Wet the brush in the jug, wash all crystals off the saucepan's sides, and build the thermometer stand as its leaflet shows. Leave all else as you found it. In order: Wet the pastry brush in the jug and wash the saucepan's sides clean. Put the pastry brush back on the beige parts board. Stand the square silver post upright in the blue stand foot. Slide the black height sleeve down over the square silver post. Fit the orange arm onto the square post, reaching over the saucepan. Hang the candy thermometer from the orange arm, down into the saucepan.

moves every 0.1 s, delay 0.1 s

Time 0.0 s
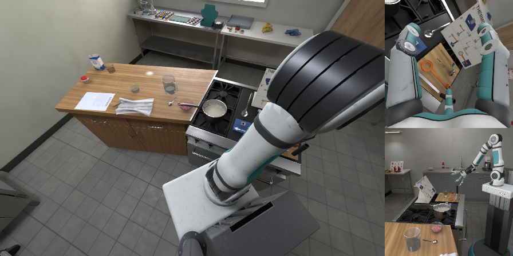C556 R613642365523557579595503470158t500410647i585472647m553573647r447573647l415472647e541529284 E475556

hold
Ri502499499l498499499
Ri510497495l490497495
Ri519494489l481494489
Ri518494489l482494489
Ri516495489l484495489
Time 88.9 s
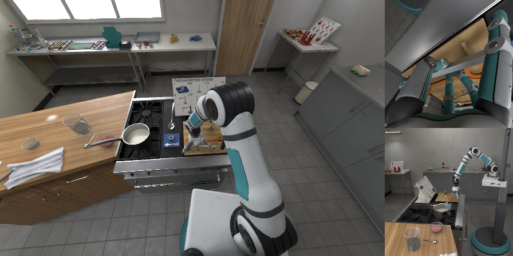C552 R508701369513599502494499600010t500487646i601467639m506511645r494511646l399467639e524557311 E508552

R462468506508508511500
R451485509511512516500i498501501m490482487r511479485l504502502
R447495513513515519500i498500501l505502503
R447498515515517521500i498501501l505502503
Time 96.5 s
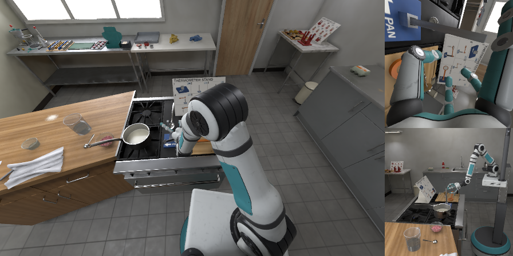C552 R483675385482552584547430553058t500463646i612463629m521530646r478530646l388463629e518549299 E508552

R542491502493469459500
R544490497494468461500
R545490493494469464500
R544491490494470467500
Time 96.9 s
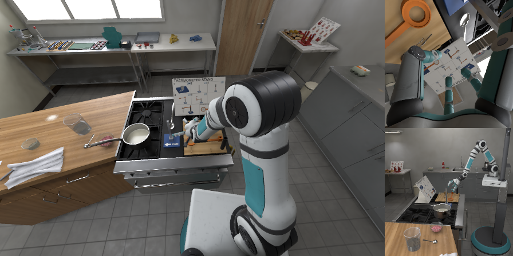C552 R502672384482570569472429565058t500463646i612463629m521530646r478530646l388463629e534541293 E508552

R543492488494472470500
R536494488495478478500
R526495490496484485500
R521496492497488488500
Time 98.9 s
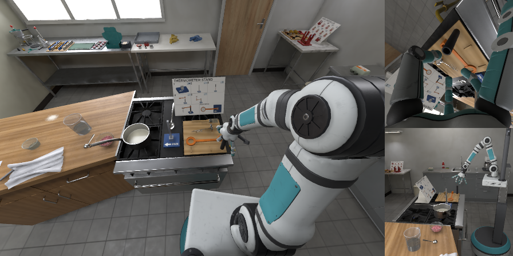C552 R553672366500593538400499503058t500463646i612463629m521530646r478530646l388463629e551533280 E508552

R514512500500500499500
hold
hold
hold
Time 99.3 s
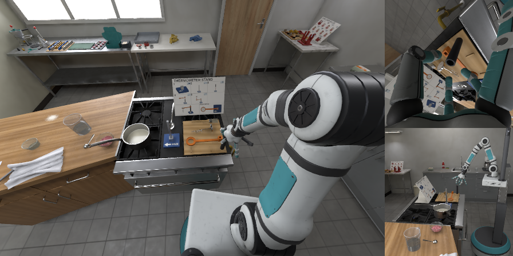C552 R556675366501593538400499503058t500463646i612463629m521530646r478530646l388463629e552534283 E508552

hold
hold
R497509502t500503500m499498500r502497500
R493518506t500504500m498497500r503496500
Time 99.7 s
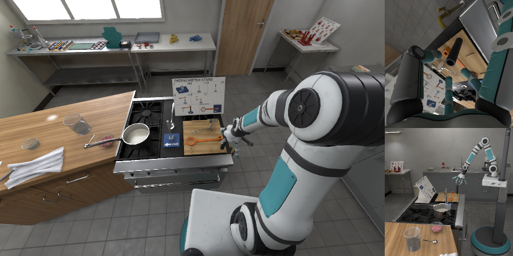C552 R556677367501593538400500503057t500464646i612463629m521530646r478530646l388463629e552535285 E508552

R493521507t500504500
R495519507t500504500m498497500r503496500
R498515505t500503500m498497500
R500512504t500505499i499501501m498497499r503496499l501500501
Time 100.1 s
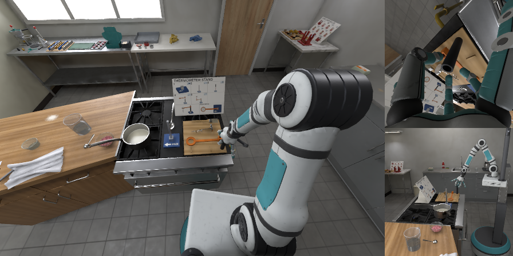C552 R553686370501593537400500503047t500469646i612463629m519526646r482525647l388463629e552540294 E508552

R500506502t500501500i501500500m500500501r501499500l499500500
Rm500500501
R501499498t500506498i498501502m497495498r503495498l501501501
Rt500500501i500501500m499498500r500501500l500500499
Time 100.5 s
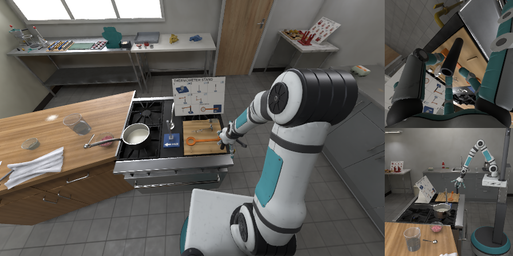C552 R553687371501593538400500503043t500471646i613463629m518525647r483523646l388464630e551541296 E508552

Rt500500501i501500500m499499500r500500501l499500499
Rt500501501m498498501r501498501
Rt500506500m496495500r504494500l497499497
Rt500510500i499500501m494492500r506491500
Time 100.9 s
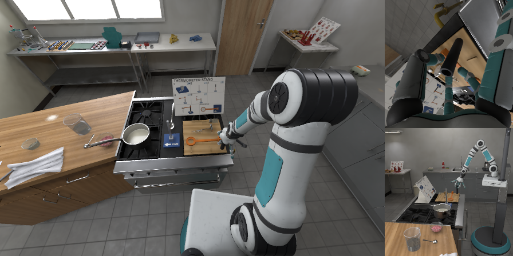C552 R553687371501593538400500503037t500474646i613464629m516522647r485521647l390464632e551541296 E508552

Rt500505500m497496500r503496500
Rt500505500m497496500r503496500
Rt500505498m498497498r503496498
Rt500514493i498501502m493490494r508490494l500499500
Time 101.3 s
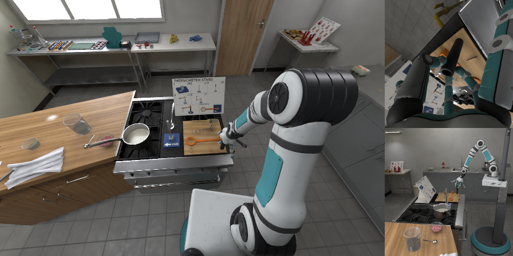C552 R553687371501593538400500503026t500479647i613464630m513518647r488517647l390464632e551541296 E508552

R501498499t500521487i494502505m489485490r511484489l503501503
R501488499500499500500t500519488i492502507m490487491r510485490l506502505
R501476498t500517490m491488492r508486491l507503506
R499468498500499499500i494502505l506502505
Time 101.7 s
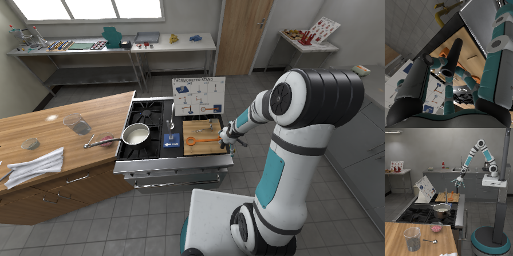C552 R553683370501593537400500502023t500481646i606465635m512517646r489516646l395466636e551538292 E508552

R497464499i494502504l505502504
R492456502500498500500
R486448503500497500500
R481445504500497500500i495502503m491487492
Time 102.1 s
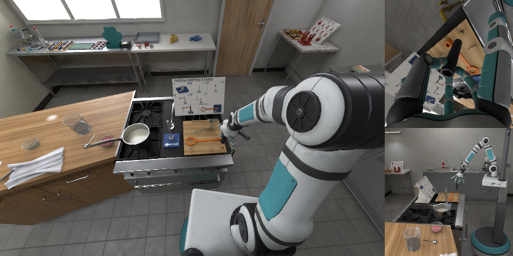C552 R549664372500593538400501499023t500481646i600467639m512517646r489516646l399468640e550532277 E508552

R477447504500496500500i493502504
R471452506500494501500
R464458508500492501500i495502503r508486491l501500500
R456467509499490500500i496501502
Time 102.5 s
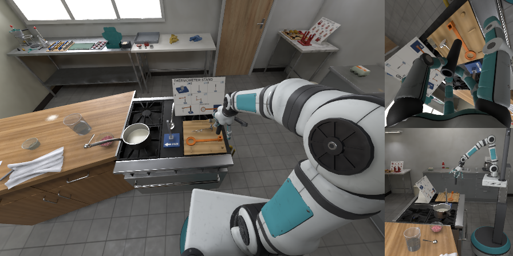C552 R536642375497593538400501491023t500481646i594469643m512516646r489516646l400468640e549530266 E508552

R450475510499489500500
R447482511500489501500t500517490r508485491l504501502
R446485511500489501500i498501501l506502503
R446486510500488501500
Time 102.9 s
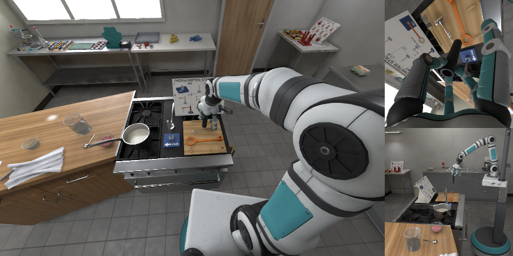C552 R512634380491593536403501474023t500481646i591470644m512516646r489516646l404469642e545531269 E508552

R447486510500488501500l505502503
R447486511500489501500l505502503
R446485511500488501500
R447486511500488501500
